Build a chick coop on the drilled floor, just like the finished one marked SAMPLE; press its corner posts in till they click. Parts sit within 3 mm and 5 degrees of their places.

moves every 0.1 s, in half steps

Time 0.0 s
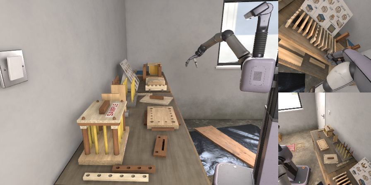C516 R625563687500600500410500544081t513490603i518589604m503590605r489590602e670495612

R500498497
R500492497
R500480497e500482500
R500462497e500464500
R500444497e500450500
R500438497e501446498
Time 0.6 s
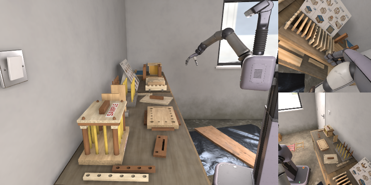C516 R625557687500600500410500544081t513490603i518589604m503590605r489590602e670490612

R501438498e501446498
R501442498e500446500
R501448498e500448503
R500462497e500454503
hold
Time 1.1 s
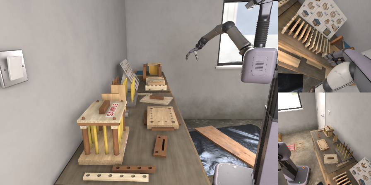C516 R625546687500600500410500544081t513490603i518589604m503590605r489590602e670478612

R500492497
hold
hold
hold
Rr500497501
Ri501500500m501500500r500480499
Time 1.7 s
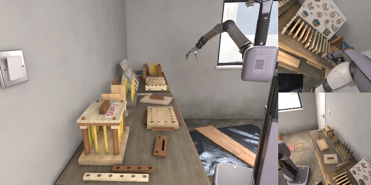C516 R625545687500600500410500544081t513490603i518589604m503590605r489590602e670477612

Ri502500500r501451484
Rm502500500r502449462
Rr502466457
hold
hold
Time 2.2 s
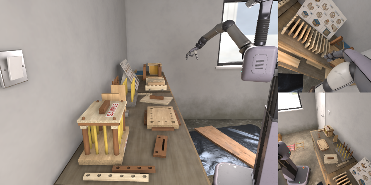C516 R625545687500600500410500544081t513490603i520589604m505590605r491534561e670477612

Rr500500495
R500492497t500505501i500492501m500494500r500500497
R501470496t500512501i500485501m500488500
R501450496m500488500
R501442496t500513500i500489500m500488500
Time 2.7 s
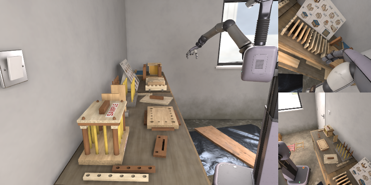C516 R625541687500600500410500544066t513499605i520576605m505580605r491533556e670476611

R501450498t500512500i500490500m500488500
R501468498t500506500i500495500m500489500
Rt500506500i500495500m500495500
Rt500503500i500499500m500499500
Rt500510499i500495499m500497499r500500498
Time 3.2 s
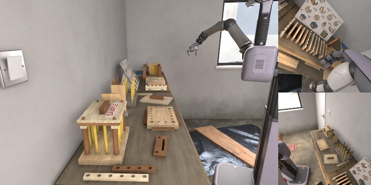C516 R626535687500600500410500544045t513510604i520567605m505568605r491533556e671475610

Rt500502500i500499500m500499500r500500499
R500498497t500506500i500496500m500495500
Rt500498500i500501500m500500501r500500501
Rt500498500
R498496496m500502500
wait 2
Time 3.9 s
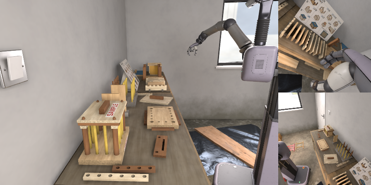C516 R625534686500600500410500544040t513513604i520566605m505566605r491533556e671475610

hold
hold
B501499503
B503498510
B505496518
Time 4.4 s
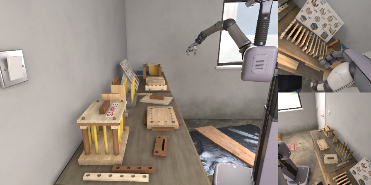C516 R623534686500600500410500543041t513513604i520566605m505566605r491533556e669475610

B508495527
R498500499 B511493536
B514491544
B516490552
B517489558
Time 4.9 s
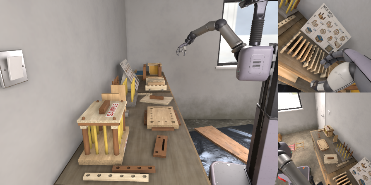C516 R594534679500600500404500527041t513513604i520566605m505566605r491533556e654475612

B519488564
B521487570
B523486575
B524486578
B525485580
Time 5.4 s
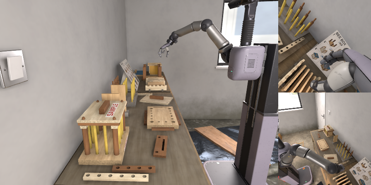C516 R550534657500600500400500500041t513513604i520566605m505566605r491533556e627475609

B525485582
B525485583
B526485583
B525485582
B524485579
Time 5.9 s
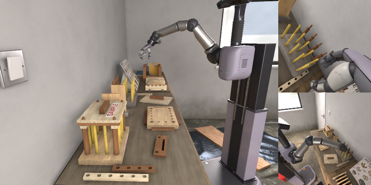C516 R508535618500600500405500470041t513513604i520566605m505566605r491533556e597475596

B523486576
B522487572
B520487567
B519488561
B517490555
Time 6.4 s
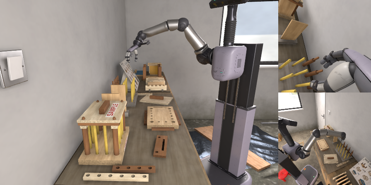C516 R485534579500600500415500447041t513513604i520566605m505566605r491533556e575475579

B514491547
B511492539
B509494531
B507496523
B504497514
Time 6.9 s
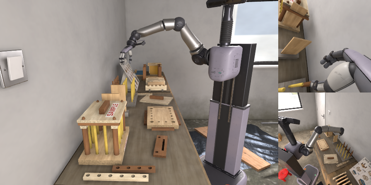C516 R477534558500600500423500437041t513513604i520566605m505566605r491533556e566475567

hold
hold
B500500500
R501498496
R490500487498498506500
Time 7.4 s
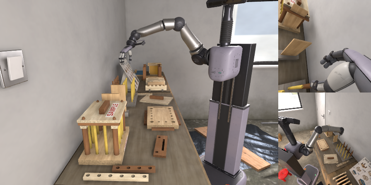C516 R477534557500600500423500436041t513513604i520566605m505566605r491533556e566475567

R474502472496496515500
R456502460491492526500
R437502444487492537500
R421496433482496545500
R409490431482504553500
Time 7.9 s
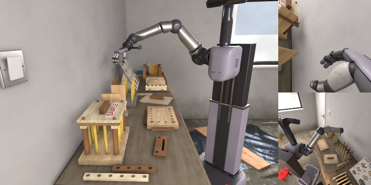C516 R464535546477597491428477434041t513513604i520566605m505566605r491533556e561478570

R401482437480514554500e461538525
R401474456482528553500e460542529
R405474482482542545500e460546534
R416478515484554534500
R431490547487562515500e463550547
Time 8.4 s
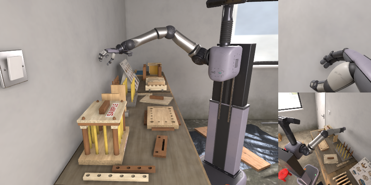C516 R442531540445583491427446458041t513513604i520566605m505566605r491534556e553487576

R451506574490566497500e467552545
R474526586493564478500e472550539
R499544591494556461500e475550542
R517558591494546448500e481546541
R529564580491534443500m499505501e483544538
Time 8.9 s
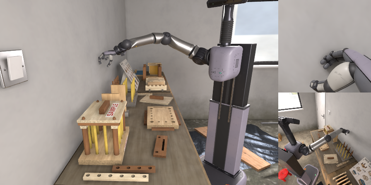C516 R440538559464593507407464496040t513513604i520566605m506564605r491534556e547497585

R542556562488522443500m499505500e487538537
R552542544489514448500m499503500e493530530
R551528530489506457500m500501500e495524525
R541520519492502467500m500499500
R525512511494500479500
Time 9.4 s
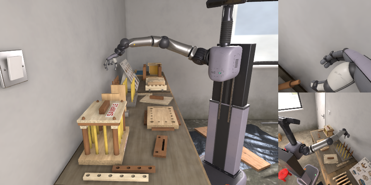C516 R450547567497600501400497505042t513512604i520566605m505567605r491533556e545504592

R512504505496500489500
R507500501
hold
hold
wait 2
R503504500
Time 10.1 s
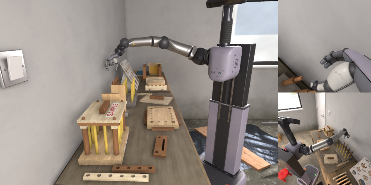C516 R451547568500600500400500505041t513512604i520566605m505567605r491533556e545504592

R503514500
R503540500
R501568498
R503594500
R503606500
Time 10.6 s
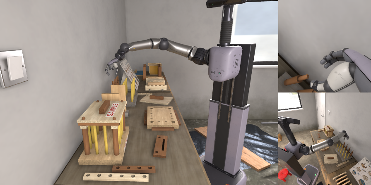C516 R451558568500600500400500505041t513512604i520566605m505567605r491534556e544507593

R503604500
R503592500
R503580500500500503500
R503574500
R504566498
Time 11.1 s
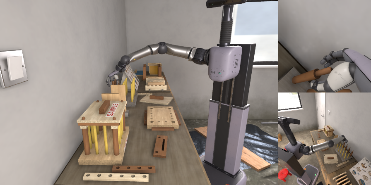C516 R451578568500600500400500505041t513512604i520566605m505567605r491534556e542514593

R504554498
R501532498
R503514500
hold
hold
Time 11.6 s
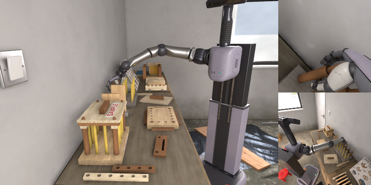C516 R451586568499600500400499505041t513512604i520566605m505567605r491533556e541517592

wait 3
Rt500505500i500495500m500495500
hold
Rt500505500
Rt500504500i500496500m501495500
Rt500504500i500496500m501495500
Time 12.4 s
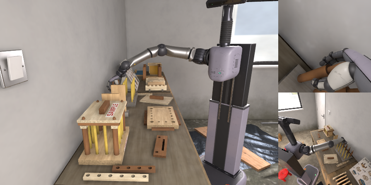C516 R451586568499600500400499505031t513517604i520560605m505561605r491533556e541517592

Ri500496500m500495500
Rt500504500i500496500m500495500
Rt500504500i500496500m500495500
Rt500504500i500496500m500495500
Rt500504500i500496500m500495500
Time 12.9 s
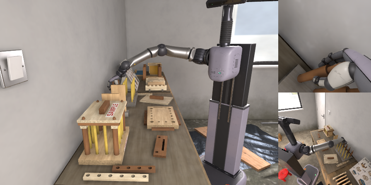C516 R451586568499600500400499505019t513522604i520554605m505554605r491534556e541517592

Rt500499500i500496500m499500500
Ri500496500m500501500
Rt500504499i500500499m500497499
Rt500508499m500496499r500500498
R503486500i500501500
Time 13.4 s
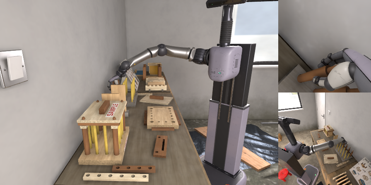C516 R451586568499600500400499505017t513523604i520552605m505553605r491534555e541517592

R503464500t500505499i500499500r500500497
R507440495
R516424485r500500498
R536430467r500501498
R561450444
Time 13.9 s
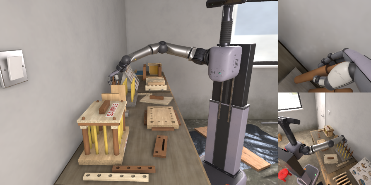C516 R453575566499600500400499505017t513523605i520553605m505553606r491534552e543511594

R582472425e522442511
R595486413e520444501
R600494409e518448491
R602498408t500505499i499498500
R600498407t500506498m500495498r500500499
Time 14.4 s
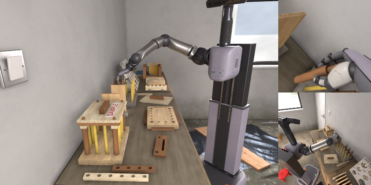C516 R472571548499600500400499505017t513523604i520553605m505553606r491535551e548500595

R600498407
R601498405t500506499
R601498405i500498499
R600496407
R600498407500498497500
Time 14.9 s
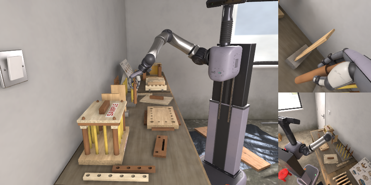C516 R493571528499600500400499505017t513523605i520552605m505552606r491535550e550492585

R600498407
R600498407
R601498405
R601498405
R600498407
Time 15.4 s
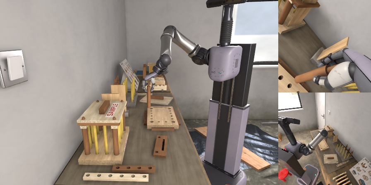C516 R515571508500600500400500505017t513523605i520552605m505552606r491535550e553487569

R600498407
R600498407
R601498405
R596504411
R589518420
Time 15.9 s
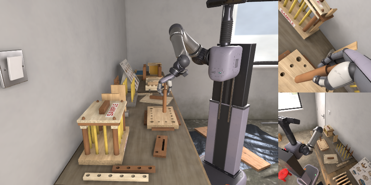C516 R534571489500600500400500504017t513523605i520552605m505552606r491535550e560486551

R567532439
R542544462
R520540483
R507526495
hold
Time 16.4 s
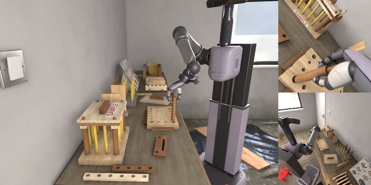C516 R545579479500600500400500504017t513523605i520552605m505552606r491535550e563491540

hold
hold
R500500500
R498502499
R498508499
R501512498
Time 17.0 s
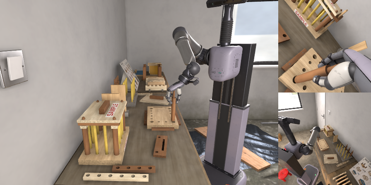C516 R544580479500600500400500504017t513523605i520552605m505552606r491534550e563492540

R503516500
R503516500
hold
hold
hold
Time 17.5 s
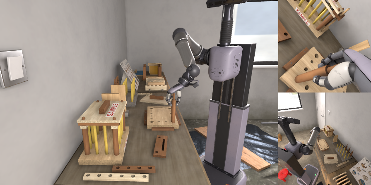C516 R544583479500600500400500504017t513523605i520552605m505552606r491535550e563493539

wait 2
R501508498t500505499i500499500m500497499
R501518498502500501500t500502500m500499500
R501524498t500499500i500501500m500501500
R503522500t500500499i500500499m500500499
R502518501t500501500i500500499m500499500
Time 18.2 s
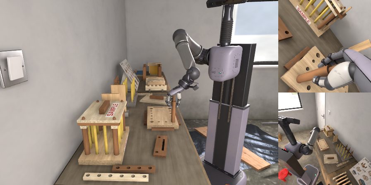C516 R544586479500600501400500504019t513522605i520553605m505553606r491535550e563495537

R502518501t500501500i500499500m500499500
R502522501t500502500i500502501m500499500r500499505
R500524500t500507498i500500501m500497498
R500524500t501509498i500499500r500500501
Rt500507499i500499500m500498499
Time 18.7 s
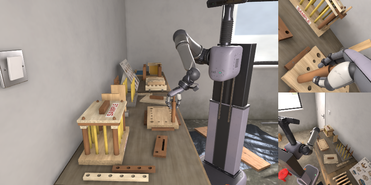C516 R544587479499600500400499504018t513522605i520553605m505552605r491534554e563496536

R502522501
Rt500506499r500500498
Rt500505499i500501500r500501498
Rt500504499m500499500r500501499
R502514501t500503499i500502500r500500501
R502496501t500502499
R502482501m500500499r500499502
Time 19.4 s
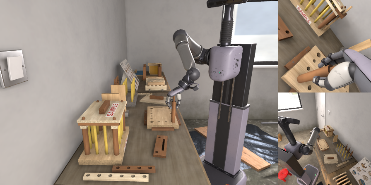C516 R544586479500600501400500504019t513522605i520554605m505553605r491534552e562496537

R502472501t500503499m500499499
R502470501
Rt500504500
Ri500499500
hold
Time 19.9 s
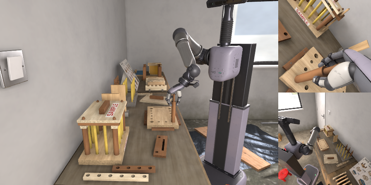C516 R544582479500600501400500504019t513522605i520554605m505553605r491534553e563493538

Rt500503499
hold
R500494500m500499500
R500472500t500501500
R500444500t500499500i500501500m500501500
R503420500t500498500i500503500m500502500
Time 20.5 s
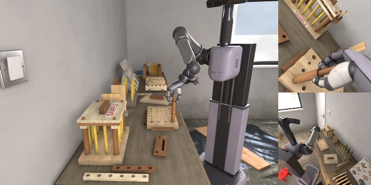C516 R544577479500600501400500504020t513521605i520554605m505553605r491534553e563491540

R503412503t500497500i500504500m500504500
R501414514t500494500i500507500m500508500r500500501
R497422531t500495500i500506500r500500502
R485444564t500497500m500505500
R475466594r500500502
